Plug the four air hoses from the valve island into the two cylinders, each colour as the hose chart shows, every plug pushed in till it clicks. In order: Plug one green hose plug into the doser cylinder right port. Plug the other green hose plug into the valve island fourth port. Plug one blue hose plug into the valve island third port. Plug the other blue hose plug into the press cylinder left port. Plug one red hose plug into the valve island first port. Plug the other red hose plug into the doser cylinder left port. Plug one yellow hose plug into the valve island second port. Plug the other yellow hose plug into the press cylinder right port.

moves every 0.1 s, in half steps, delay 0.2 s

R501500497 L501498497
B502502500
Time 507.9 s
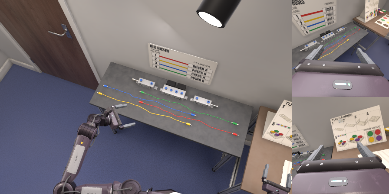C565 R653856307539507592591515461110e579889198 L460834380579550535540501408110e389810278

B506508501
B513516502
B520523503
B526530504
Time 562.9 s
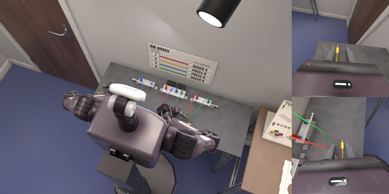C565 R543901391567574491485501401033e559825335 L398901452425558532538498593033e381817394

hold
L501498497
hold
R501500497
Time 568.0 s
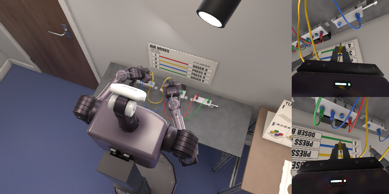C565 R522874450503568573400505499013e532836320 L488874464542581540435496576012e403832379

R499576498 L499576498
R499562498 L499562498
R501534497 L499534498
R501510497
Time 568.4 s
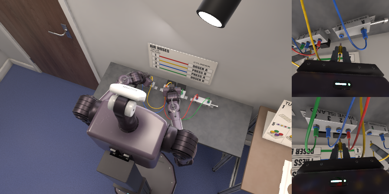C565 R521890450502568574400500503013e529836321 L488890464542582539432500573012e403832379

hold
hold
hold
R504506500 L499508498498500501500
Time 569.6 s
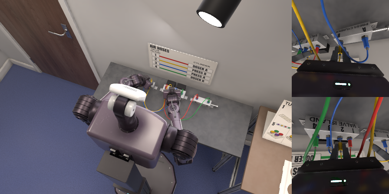C565 R522895450502567574400500503013e529836322 L487896464543581540432500573012e403832379

hold
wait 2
R503514497 L498514496497500503500
R503520497496500500500 L498520496495500504500
R502526495493500499500 L496524495496500506500
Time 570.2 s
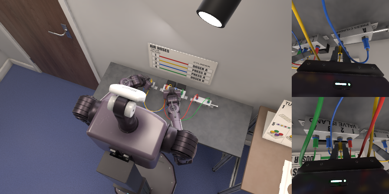C565 R522896450502567574400500503013e529836322 L487896464543581540432500573012e404832379

R502528495 L495528493496500506500
R501532493494502500500 L495534493
R501536493 L495536493493500505500
R501530493491500499500 L495528493
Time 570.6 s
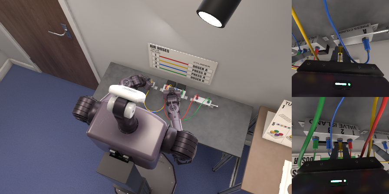C565 R522897450502567574400500503013e528836324 L487898464542582539432500573012e405832380

hold
R502518495494500500500 L496518495495500504500
R503506497496500500500 L498508494497500503500
R501500497497500499500 L498500496499500503500
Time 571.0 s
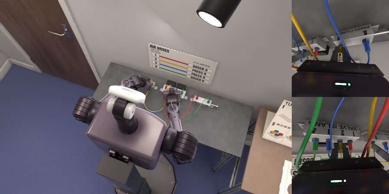C565 R522898450503567574400500503013e528836324 L487899464542582539432500573012e405832380

R502494499500500500500 L501494497500500500500
R502492499 L501492497
hold
hold
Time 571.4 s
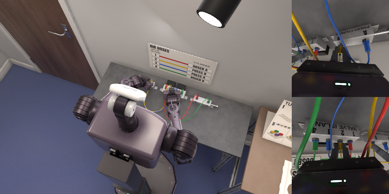C565 R522898450502568574400500503013e528836323 L487899464542582539432500573012e404832379

R502494499502500499510 L501496497500500500510
R502496499500500500508 L498498496500500500508
R502498499
hold
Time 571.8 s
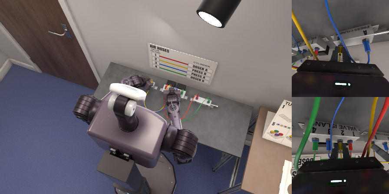C565 R522898450502568573400500503013e528836323 L487899464542582538432501573012e404832379

hold
R501496493 L498498494
R501476476 L485478485
R499454455 L470454469
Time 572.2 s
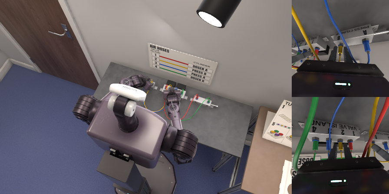C565 R522898450502568573400500503021e529836323 L487898464542582538432501573020e404832379

R498438438 L457434459504500498500
R497428430502500499512 L452426453506500493512
R497426430 L452424453509500490500
R498428432502500499523 L454424456512500487523
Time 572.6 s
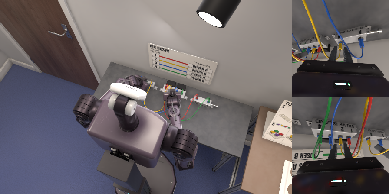C565 R522887440502568573400500503021e531836308 L480887457543581540432500573020e393831370

R499428434 L455424458514502486500
R499430435500500500513 L457426457512502487518
R499440444 L463438463511500489500
R500456457 L472452473510500492500
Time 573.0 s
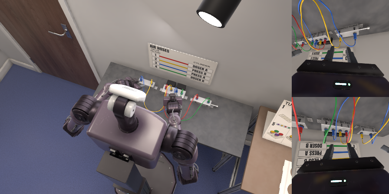C565 R521871425502567574400500503050e533832293 L470871447551573546433500574049e379824357

R501476476 L486472486
L496492495501500497500
hold
hold
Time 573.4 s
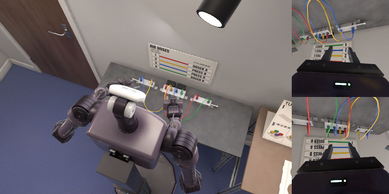C565 R521863418502567574400500503051e535830288 L464862442554568550433500574050e374820352

hold
hold
R500498494
R500498494 L498498496
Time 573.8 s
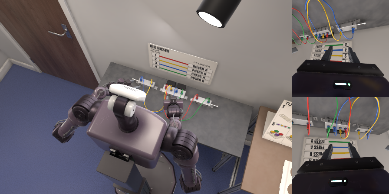C565 R521863418502567574400500503051e535830288 L465862443555568550433500574050e373820352

hold
R499500498
L501500497
hold
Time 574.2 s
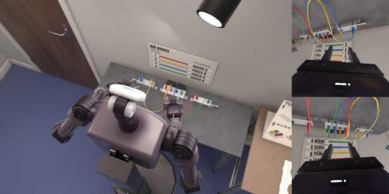C565 R521863418502567574400500503051e535830288 L464862443555567550433500574050e373820351

hold
hold
hold
hold
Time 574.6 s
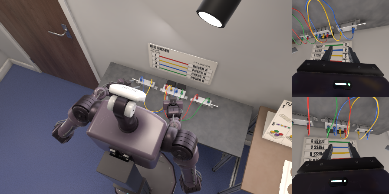C565 R521863418502567574400500503051e535830288 L464862442555568550433500574050e373820351

hold
hold
hold
hold
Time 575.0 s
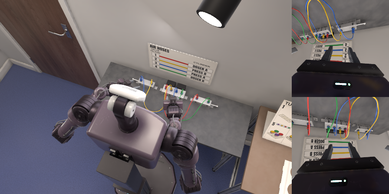C565 R521863418502567574400500503051e535830288 L464862442555568550433500574050e373820351

done
